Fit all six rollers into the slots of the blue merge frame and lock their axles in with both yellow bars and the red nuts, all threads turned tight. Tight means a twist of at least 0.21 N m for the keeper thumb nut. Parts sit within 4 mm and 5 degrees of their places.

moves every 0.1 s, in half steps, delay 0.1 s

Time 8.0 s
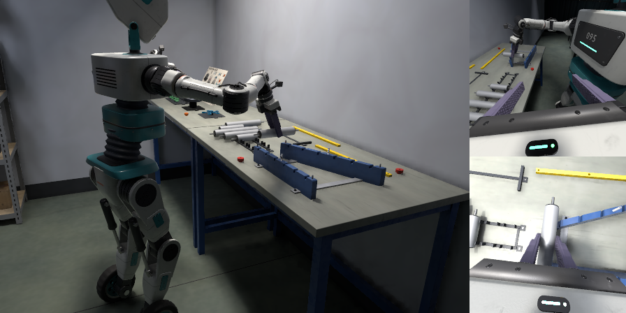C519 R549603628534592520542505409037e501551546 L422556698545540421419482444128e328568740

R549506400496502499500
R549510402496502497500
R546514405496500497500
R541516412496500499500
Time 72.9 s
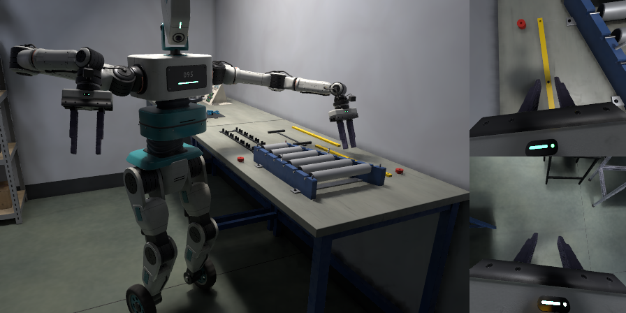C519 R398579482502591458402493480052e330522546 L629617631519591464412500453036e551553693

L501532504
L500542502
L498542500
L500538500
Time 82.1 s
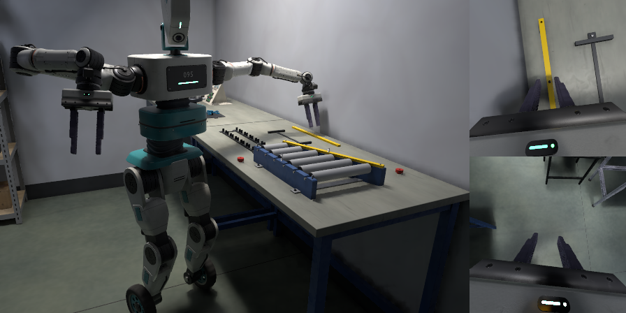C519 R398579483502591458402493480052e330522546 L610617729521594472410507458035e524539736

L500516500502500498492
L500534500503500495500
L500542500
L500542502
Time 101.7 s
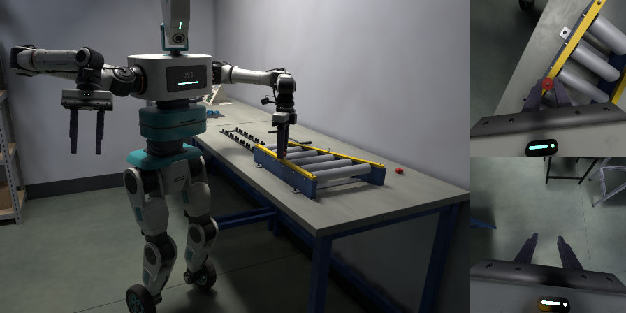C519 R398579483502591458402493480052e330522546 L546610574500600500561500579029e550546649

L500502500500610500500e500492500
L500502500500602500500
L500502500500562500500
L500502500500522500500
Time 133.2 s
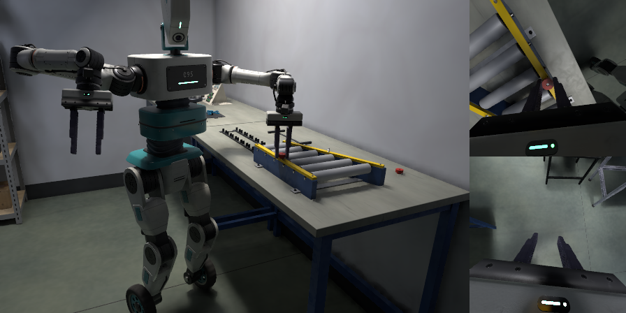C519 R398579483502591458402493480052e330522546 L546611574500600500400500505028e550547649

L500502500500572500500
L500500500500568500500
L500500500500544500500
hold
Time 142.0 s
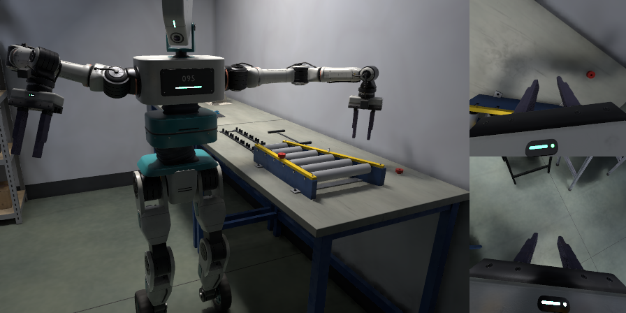C519 R358580472486591460402493520052e321522557 L638602603500600500588500453048e580541641

B555498459
B547498465
B537498472
R500498502 L499498504 B526499480
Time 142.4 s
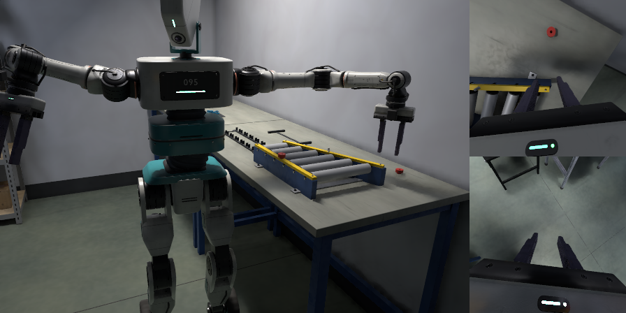C519 R351580462481591462405493531052e324522551 L645602558500600501582500443048e590541606

L499498506 B514500490
R502498502 L501498506 B506500501
B509500516
B519501533
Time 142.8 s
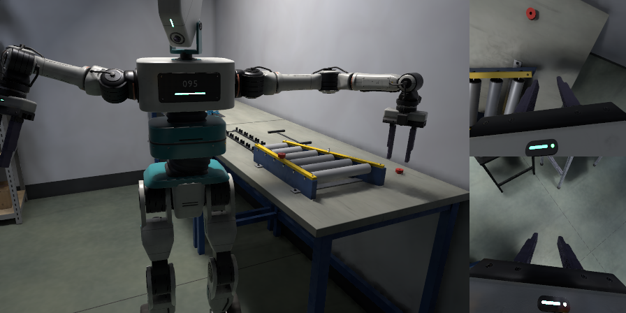C519 R349580459480591463406493533052e324522548 L645602548501600501581500441048e591541600

R503502495 L502504498 B530502548
R506502493 L502504498 B537502559
B541502565
B541502566
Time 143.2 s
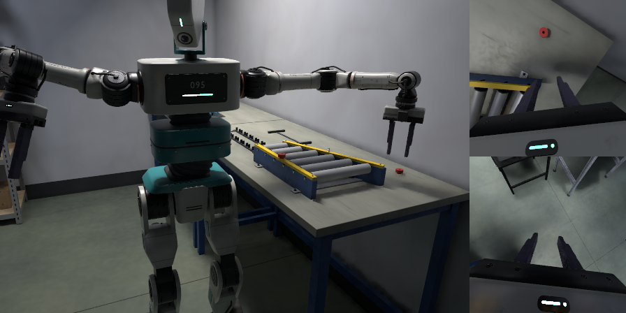C519 R371579435485591460402493520052e333522520 L652602564501600500588500453048e591541608

L500500500 B538502562
B532502553
B524501539
L500500500 B514500523
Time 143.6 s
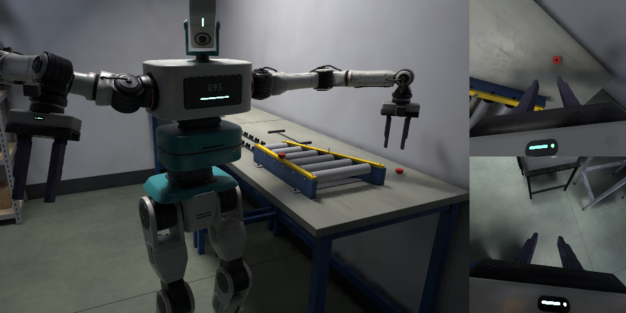C519 R408580404493591459400493500052e356522477 L657602587500600500596500472048e588541619

L498498498
R495500503 L498498498
hold
hold
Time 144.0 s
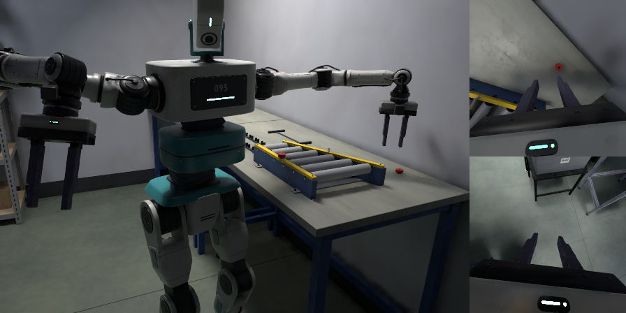C519 R412580401494591458400493498052e357522476 L657602590501600500597500474048e588541619

hold
hold
hold
L508510500500496500500
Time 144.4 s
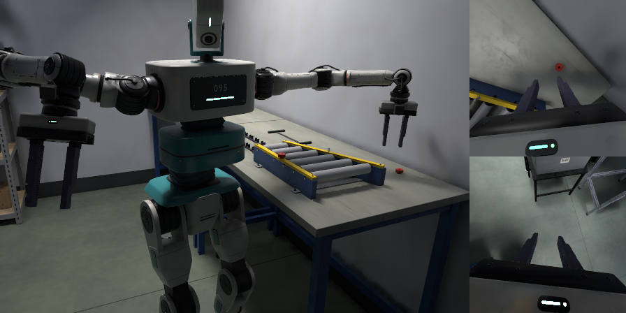C519 R412580401495591458400493498052e357522476 L657602590500600500597500474048e588541619

L516524501500490500500
L526540501500482500500
L535550501500476500500
L539556500500476500500
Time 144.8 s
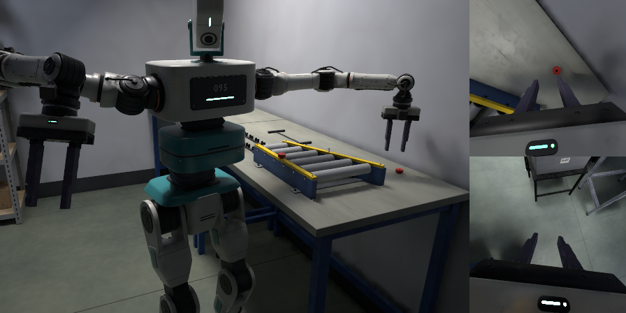C519 R412580401495591458400493498052e357522476 L663610590500600500599500486048e591542614

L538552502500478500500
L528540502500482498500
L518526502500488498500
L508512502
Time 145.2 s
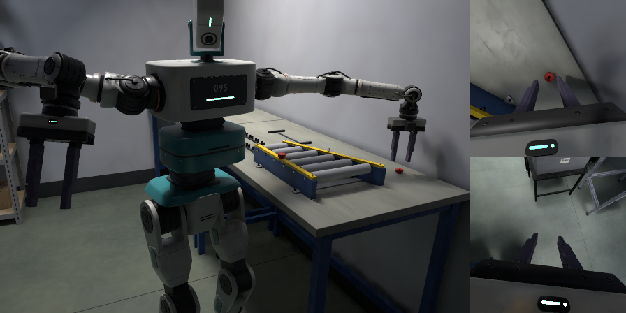C519 R413580401495591458400493498052e357522476 L668619590500600500600500499048e595545606

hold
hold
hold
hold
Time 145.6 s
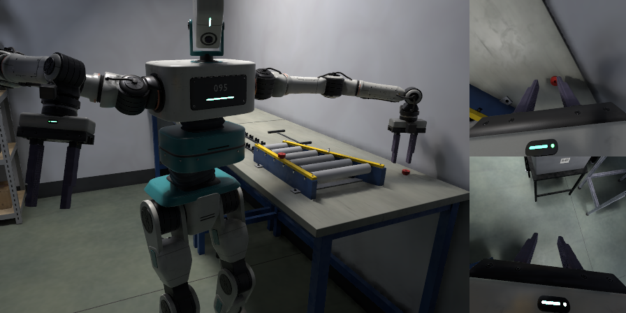C519 R412580401494591458400493498052e357522476 L669619591500600500600500500048e596546605

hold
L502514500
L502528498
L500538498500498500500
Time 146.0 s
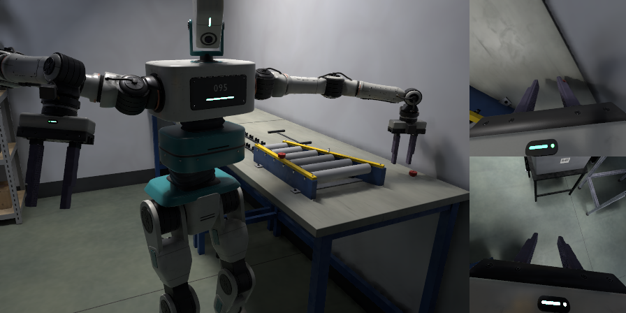C519 R412580401495591458400493498052e357522476 L669621591500600500600500500048e596546605

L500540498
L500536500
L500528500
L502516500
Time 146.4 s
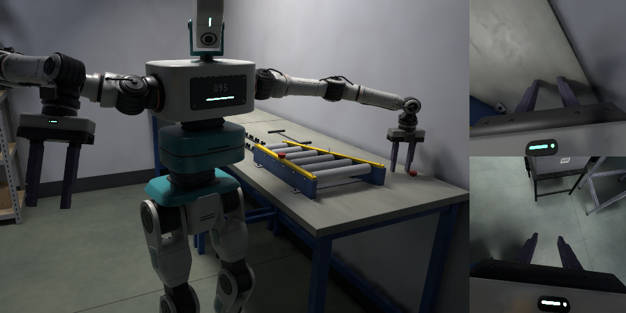C519 R413580401495591458400493498052e357522476 L669630590500600500600500501048e596549602

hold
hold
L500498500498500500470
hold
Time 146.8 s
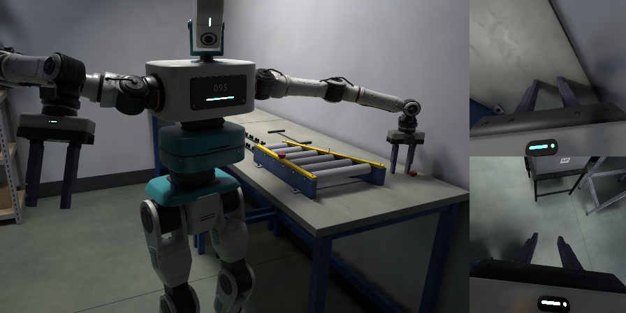C519 R413580401495591458400493498052e357522476 L670631590500600500600500501048e596549602

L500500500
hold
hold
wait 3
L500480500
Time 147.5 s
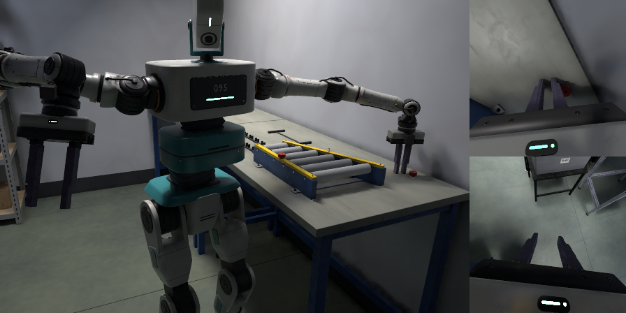C519 R413580401494591458400493498052e357522476 L670631590500600499600500501018e596549602

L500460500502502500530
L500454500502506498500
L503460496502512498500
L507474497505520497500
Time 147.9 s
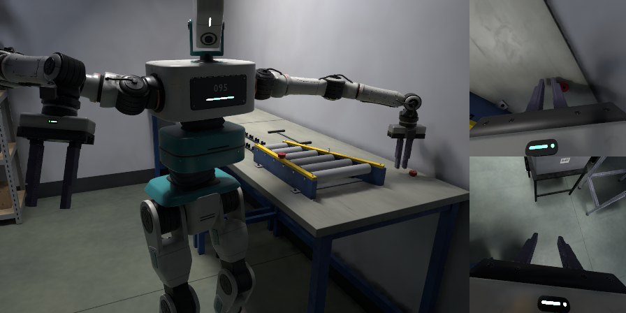C519 R412580401494591458400493498052e357522476 L670623590501600500600499498018e596546604

L509490494509528496500
L513498495509534496500
L514498493509536496500
L514498493509536494500
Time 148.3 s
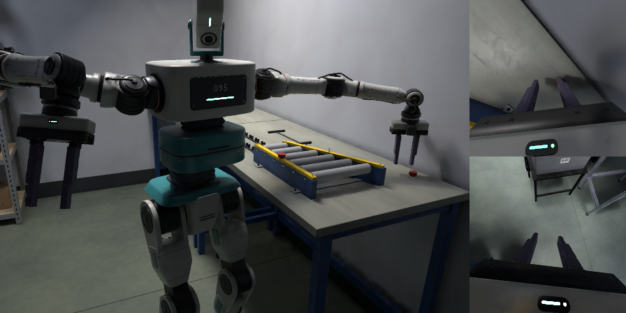C519 R412580401494591458400493498052e357522476 L672620589504600505598497479048e596546603

L512498492509536494500
L513498495509534494500
L514498493509534494500
L514498493509536494500
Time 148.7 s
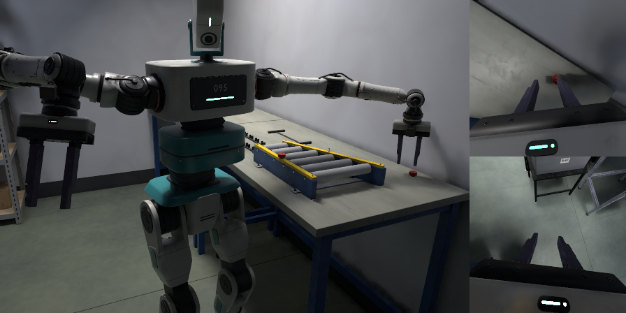C519 R413580401494591458400493498052e357522476 L675620587511599511587495450048e596546604

L514498493509536494500
L514498493509536496500
L514498493509534496500
L514498491509534494500
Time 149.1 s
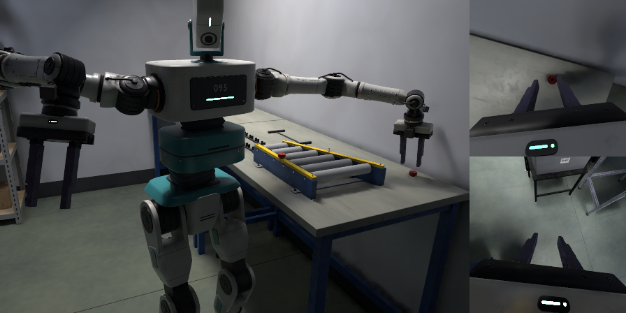C519 R413580401494591458400493498052e357522476 L678619586518597514569497428048e596546604

L512498492509532494500
L509498494507524497500
L507498495504516499500
L503498496500508498500
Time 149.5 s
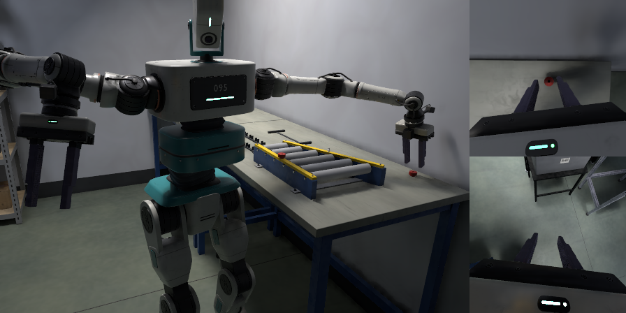C519 R412580401495591458400493498052e357522476 L680619584524596515553500415048e596546605

hold
hold
hold
hold
L500514500
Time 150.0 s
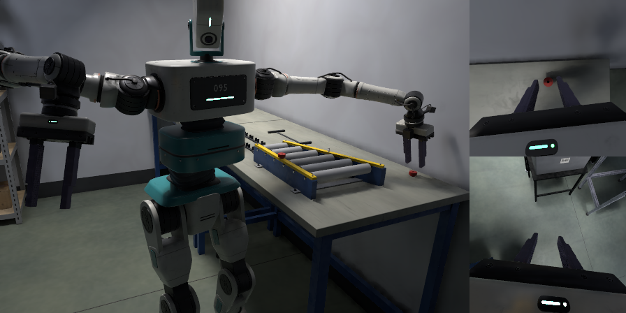C519 R413580401494591458400493498052e357522476 L681619584526596515551500414048e595546605

L500528500
L500538500502500500500
L500540500
L498536500
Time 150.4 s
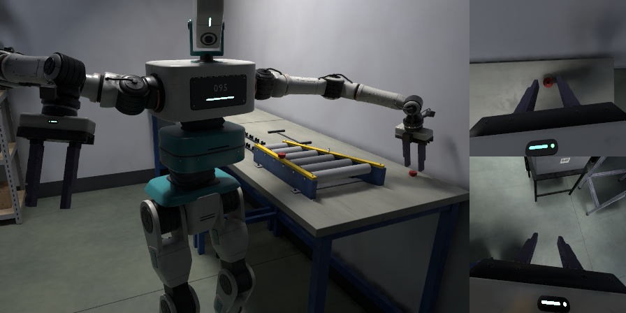C519 R413580401495591458400493498052e357522476 L681625584525596515551500414048e596548604

L500528502
L500516500
hold
hold
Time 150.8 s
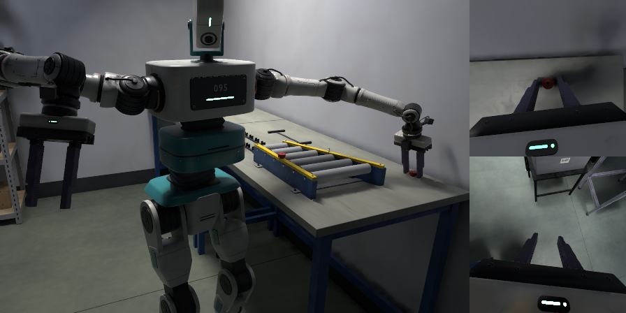C519 R413580401495591458400493498052e357522476 L681630584525595515551500414048e596549603

L500498500500500500470
hold
L500500500
hold
hold
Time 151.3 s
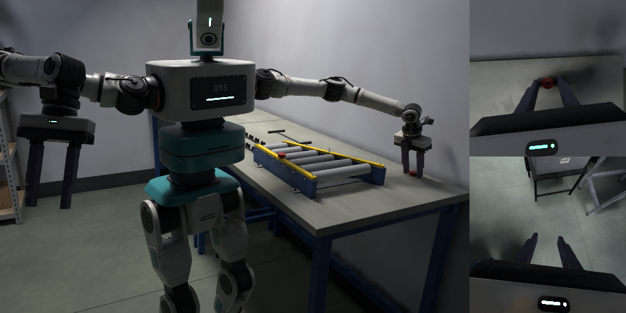C519 R413580401494591458400493498052e357522476 L680630584525595515551500414029e596549603

hold
hold
hold
L500482500
L496460501500498500500
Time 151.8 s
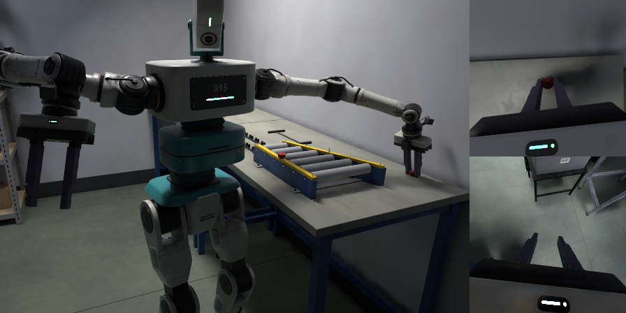C519 R413580401494591458400493498052e357522476 L680630584525596516551501414028e596549603

L477440503498492500500
L456430507498488502500
L438426512500484502500
L428428514499480504500
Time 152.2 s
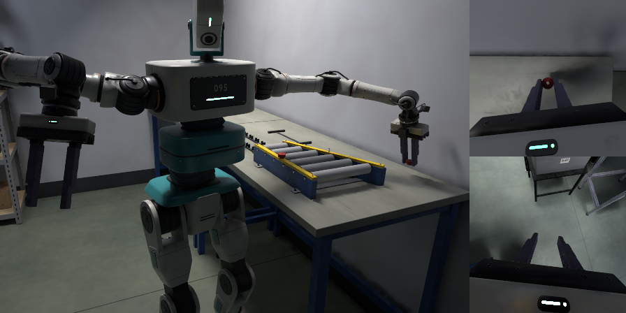C519 R412580401494591458400493498052e357522476 L672614585524596517558499418028e592543614

L419432514499478504500
L413440515499476504500
L407452515500474502500e463492550
L401464516499472504500e461496549
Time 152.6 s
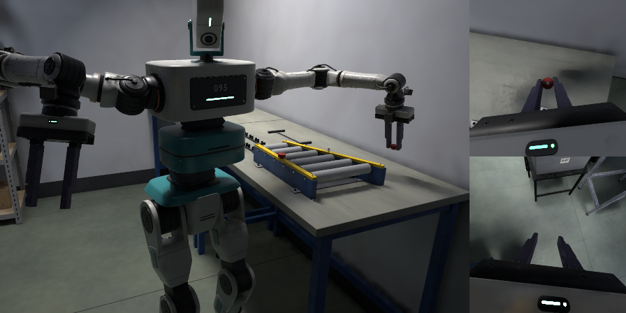C519 R412580401494591458400493498052e357522476 L656602588521596519569499428028e586540622

L396480519499470504500e458496546
L394492519499470504500
L392502518501470504500
L392506517502470502500
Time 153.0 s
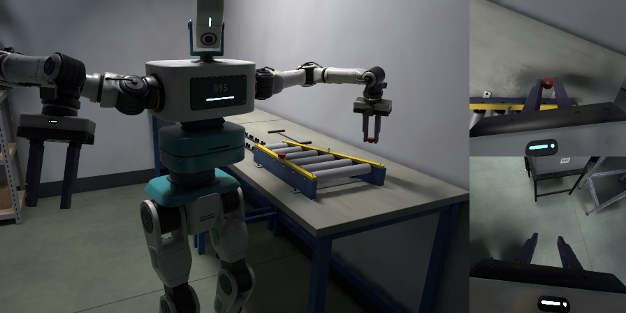C519 R413580401494591458400493498052e357522476 L631598592516596524585499447028e573538635

L390510516502470502500
L392514517500472502500e452502533
L398518518502472502500e453490531
L407518515502474502500e456476526
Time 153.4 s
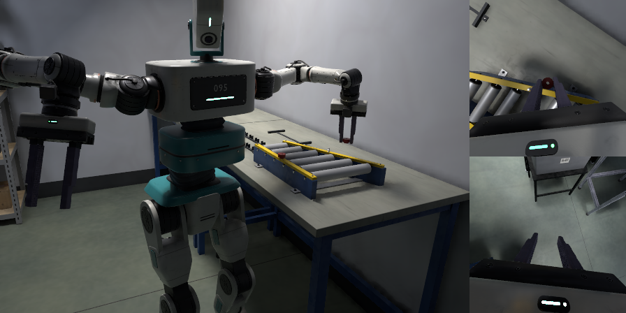C519 R413580401494591458400493498052e357522476 L608601596511596527594499466028e563536643

L428514512502480502500
L454510507500486502500
L477506503
L492502500
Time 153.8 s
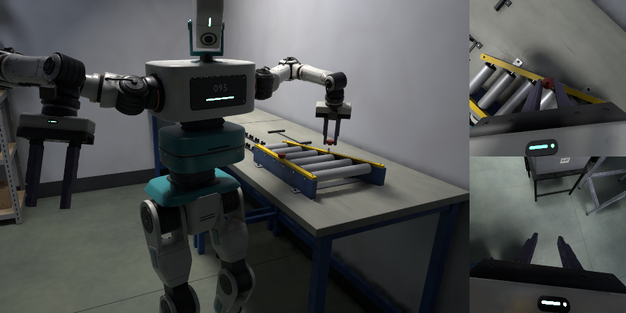C519 R412580401494591458400493498052e357522476 L597603598508596529597499476028e558534645

hold
hold
hold
L502504500
L502506500502500500500
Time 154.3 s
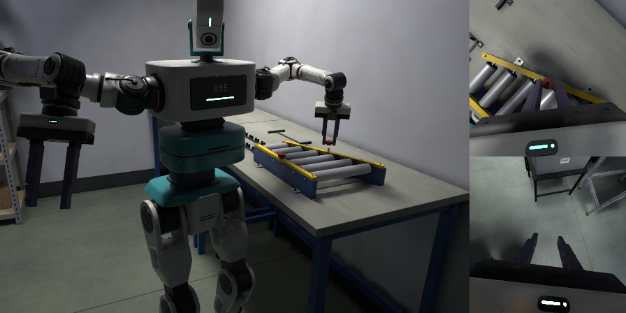C519 R412580401495591458400493498052e357522476 L597603598507596528597500476028e557534645

L500512500
L500516500
L500516500
L500516500
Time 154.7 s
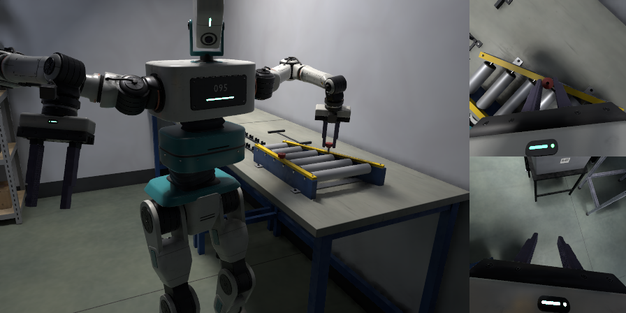C519 R413580401494591458400493498052e357522476 L597606598507595529597500476028e559534645

L500516500
L500512500
L500506500
hold
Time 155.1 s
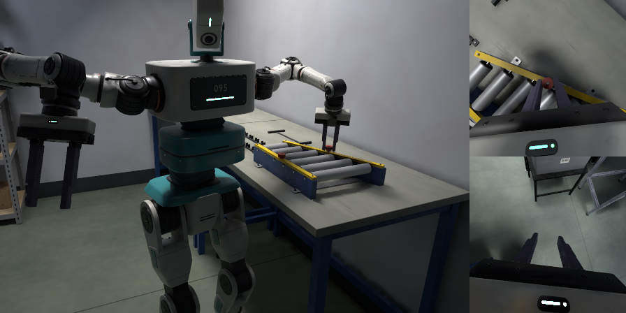C519 R413580401494591458400493498052e357522476 L597609598507595529597500476028e559533644

hold
L498502500500500500516
hold
hold
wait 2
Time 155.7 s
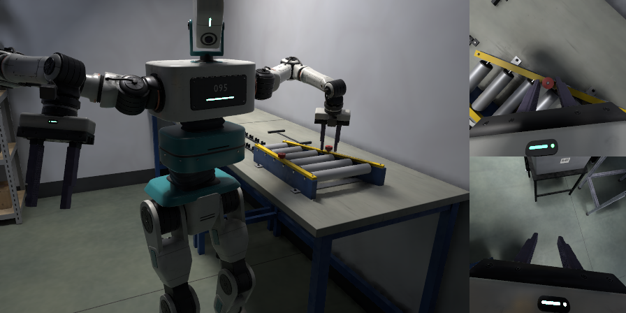C519 R413580401494591458400493498052e357522476 L597609598507595529597500476044e559533644

hold
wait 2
L502500500494500501500
L502500500487500501500
L500500500481500504500
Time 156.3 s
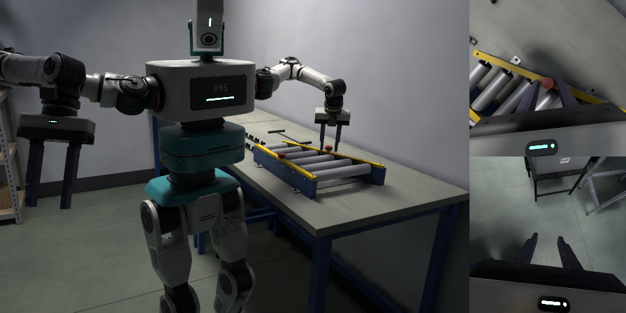C519 R413580401494591458400493498052e357522476 L597609598506597525597500476044e556533646

L498500498476500507500
L500500498472500506500
L500500498472500506500e456518515
L500498500479500504500
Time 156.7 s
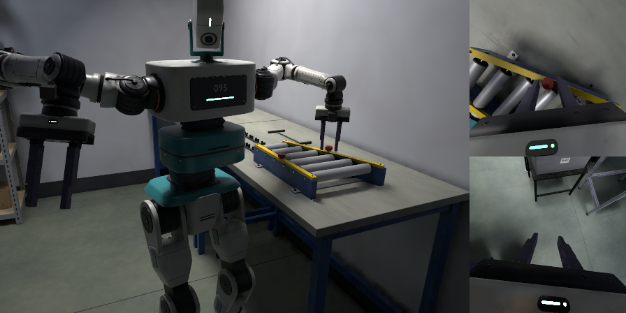C519 R413580401495591458400493498052e357522476 L597609597502600508597500477044e549534649

L500498500487500501500
L500500500
L500500500498500502500
hold
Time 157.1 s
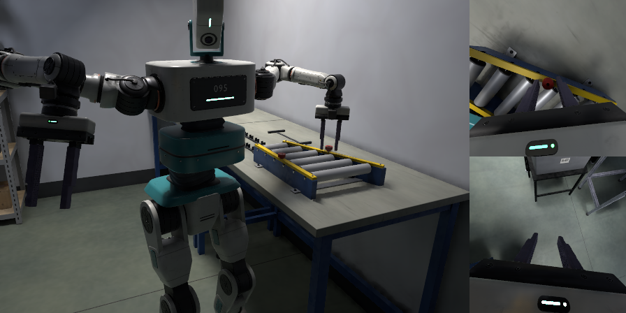C519 R412580401495591458400493498052e357522476 L597609597500600499597500476044e543537651

L500500500
L500500500502494500500
L500500500502458500500
L500500500500422500500e500500500
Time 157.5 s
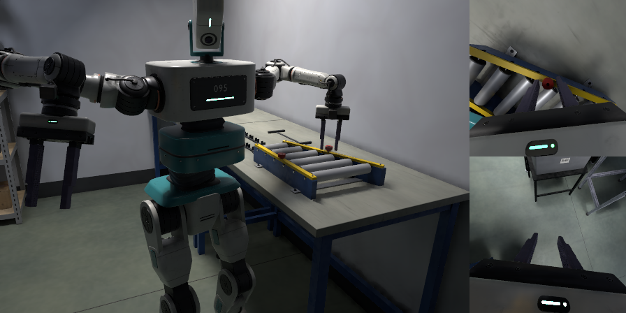C519 R413580401494591458400493498052e357522476 L597609597500600500599500490044e544536650

L500500500500406500500
L500500500500410500500e500500500
L500500500500444500500
L500500500500480500500
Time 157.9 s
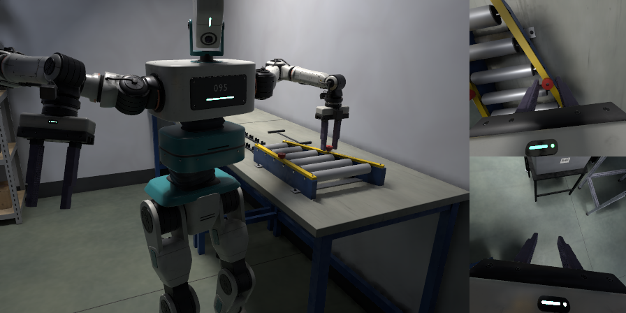C519 R413580401494591458400493498052e357522476 L597609597500600500588500547044e544536650

hold
L500500500500500500473
hold
hold
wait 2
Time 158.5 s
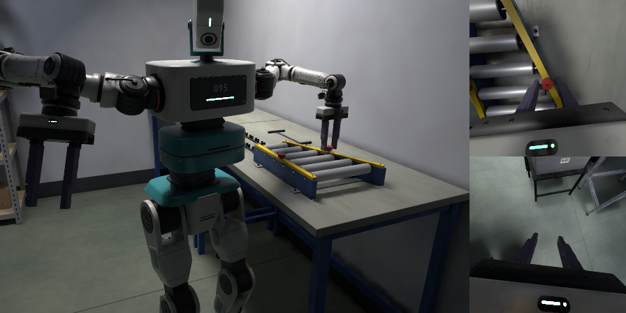C519 R412580401494591458400493498052e357522476 L597609597500600500587500549044e544536650

hold
L502500500500508500500
L502500500500546500500
L502500500500588500500e500506502
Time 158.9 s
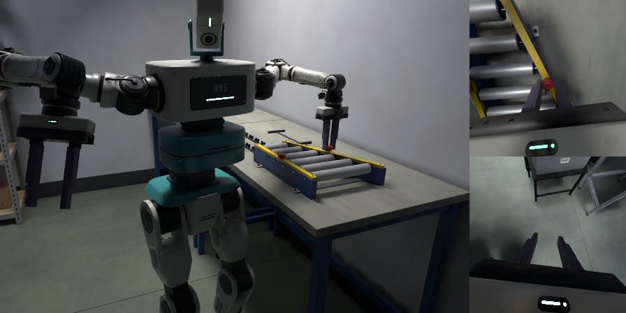C519 R412580401495591458400493498052e357522476 L597609597500600500591500542028e544536650

L502502500500606500500
L500502500500610500500e500502500
L500502500500610500500
L500502500500610500500e500506500
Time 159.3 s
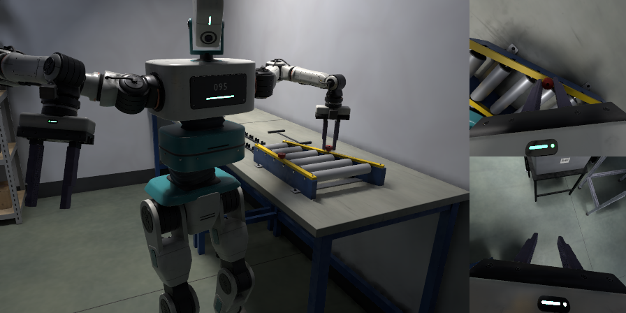C519 R412580401494591458400493498052e357522476 L597609597500600500594500465028e544537650

L500502500500610500500
L500502500500610500500e500502500
L500502500500608500500
L500502500500608500500e497508504
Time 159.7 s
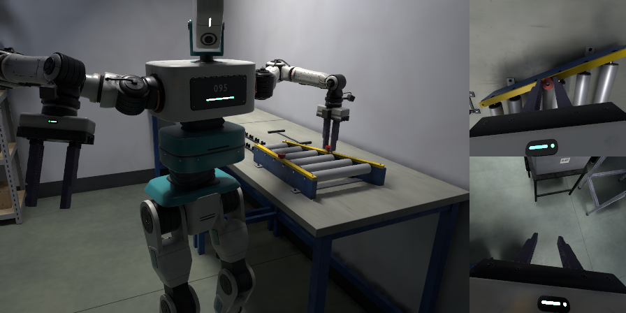C519 R412580401495591458400493498052e357522476 L597609597500600500546500411028e544537650

L500502502500610500500
L500502502500610500500e495500503
L500502502500610500500
L500502502500610500500e495506503
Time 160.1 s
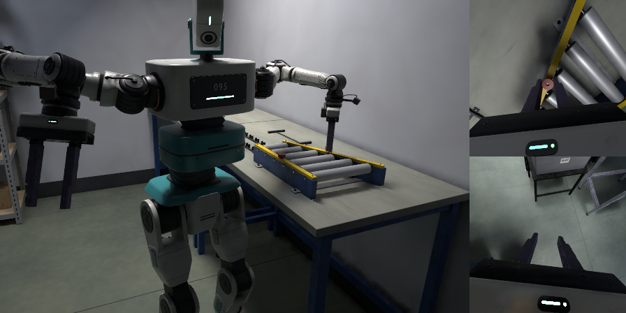C519 R412580401494591458400493498052e357522476 L597609597500600500457500410028e544537650

L500502502500610500500
L500502502500610500500e495504503
L500502502500610500500
L499502504500610500500e498502500
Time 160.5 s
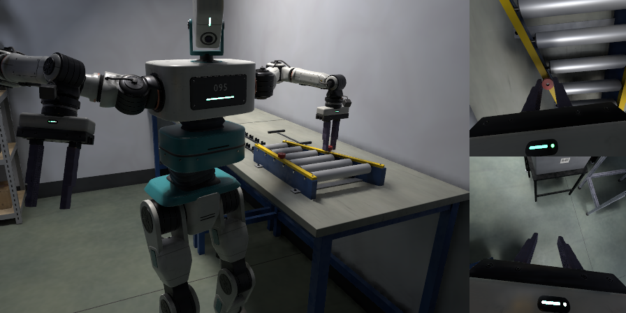C519 R412580401495591458400493498052e357522476 L597609597500600500404500472028e544538650

Re500500500 L499502504500610500500
L501502504500608500500e498502502
L502502502500608498500
L502502502500610498500e495504503
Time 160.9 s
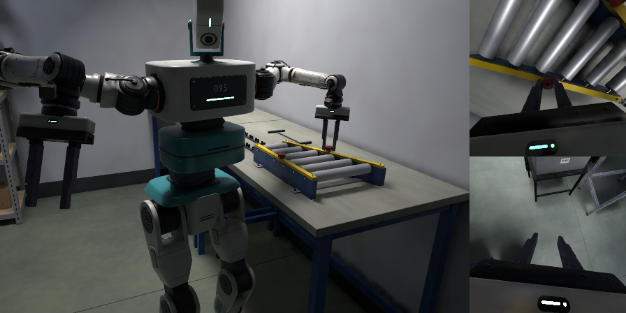C519 R412580401495591458400493498052e357522476 L597609597500600500414500552028e544538650

L502502502500610498500
L502502502500610500500e498500502
L502502502500610500500
L502502502500610498500e498502500
